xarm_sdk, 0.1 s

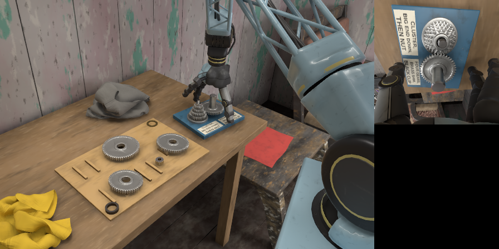R 537 -587 806, 0 -1 -100, 92 -40 0, 152, tips 0 -91 177, 30 120 161, 0 90 178, -30 120 161. Camera 170 457 1483, 33 -75 -57, -90 -44 5
arm.set_servo_cartesian([537.2, -587.0, 806.3, -180.0, 0.5, 66.7])
arm.set_gripper_position(850)
arm.move_thumb(0.0, -91.2, 176.6)
arm.move_index(30.3, 119.5, 161.1)
arm.move_middle(0.0, 89.9, 178.4)
arm.move_ring(-30.3, 119.5, 160.7)

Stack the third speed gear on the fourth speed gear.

arm.set_servo_cartesian([537.3, -586.6, 809.1, -180.0, 0.5, 66.7])
arm.move_thumb(0.0, -89.3, 176.2)
arm.move_index(30.3, 124.5, 157.0)
arm.move_middle(0.0, 86.9, 178.5)
arm.move_ring(-30.3, 124.5, 157.2)
